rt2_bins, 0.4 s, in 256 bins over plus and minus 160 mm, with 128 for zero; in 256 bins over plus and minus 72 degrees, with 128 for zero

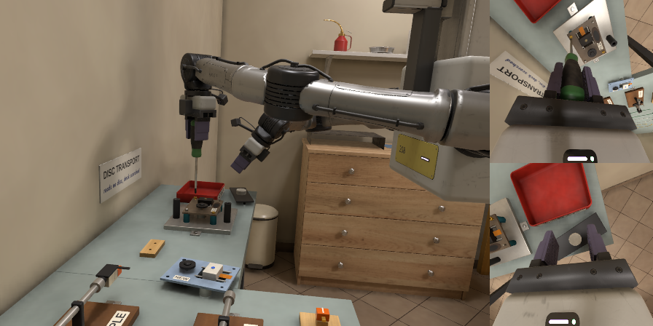R 493 -309 108, 56 -14 -82, -23 -97 0, 50. L 607 -139 220, -1 0 -100, -69 72 0, 29. Base. Camera 461 836 350, 1 -98 -20, -100 -3 5

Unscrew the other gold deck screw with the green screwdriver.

0 128 128 128 128 128 128 120 126 131 143 128 128 50 254 128 128 128
